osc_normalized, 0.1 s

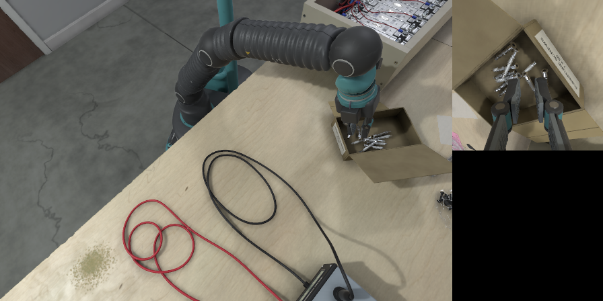R 272 616 50, -2 36 -93, -19 -92 -35, 17. Camera 648 471 592, -38 -23 -90, -34 94 -10

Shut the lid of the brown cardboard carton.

[0.071, -0.019, 0.048, 0.081, 0.062, -0.046, 0.65]
